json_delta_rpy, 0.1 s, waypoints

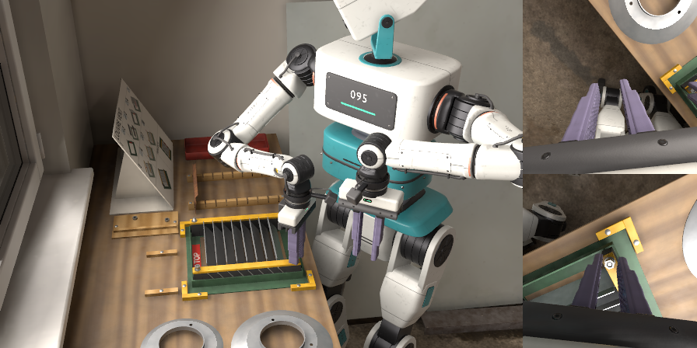R 313 -43 70, 0 0 -100, 96 28 0, 22. L 341 180 218, -1 0 -100, 30 -95 0, 31. Base. Camera 1353 814 1135, -62 -59 -52, -68 73 -1

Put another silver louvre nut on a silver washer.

{"right": {"position": {"x": -0.4, "y": -0.8, "z": 0.4}, "rotation": {"roll": 0.0, "pitch": 0.0, "yaw": 0.1}, "grip": 0.16}, "left": {"position": {"x": -0.2, "y": 0.0, "z": -0.2}, "rotation": {"roll": 0.0, "pitch": 0.0, "yaw": 0.3}}}
